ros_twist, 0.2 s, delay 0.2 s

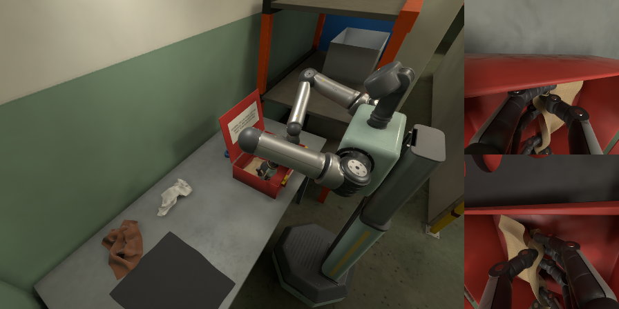R 452 -52 59, 37 4 -93, -93 -1 -37, 1, tips 0 -12 143, 23 -4 144, 0 7 148, -23 -5 143. L 455 81 59, 37 -5 -93, 93 -1 37, 0, tips 0 5 143, 23 13 140, 0 -10 148, -23 4 144. Base. Camera 119 854 1016, 42 -60 -69, -82 -57 -1

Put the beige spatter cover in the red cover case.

right_twist: {linear: {x: -0.015, y: -0.002, z: -0.016}, angular: {x: 0.00, y: 0.00, z: -0.02}}
right_gripper: {position: 0.000}
right_thumb: {thumb_x: 0.000, thumb_y: 0.000, thumb_z: 0.000}
right_index: {index_x: 0.000, index_y: 0.000, index_z: 0.000}
right_middle: {middle_x: 0.000, middle_y: 0.000, middle_z: 0.000}
right_ring: {ring_x: 0.000, ring_y: 0.000, ring_z: 0.000}
left_twist: {linear: {x: -0.017, y: -0.002, z: -0.016}, angular: {x: 0.00, y: 0.00, z: 0.00}}
left_gripper: {position: 0.000}
left_thumb: {thumb_x: 0.000, thumb_y: 0.000, thumb_z: 0.000}
left_index: {index_x: 0.000, index_y: 0.000, index_z: 0.000}
left_middle: {middle_x: 0.000, middle_y: 0.000, middle_z: 0.000}
left_ring: {ring_x: 0.000, ring_y: 0.000, ring_z: 0.000}
cmd_vel: {linear: {x: 0.000, y: 0.000}, angular: {z: 0.00}}
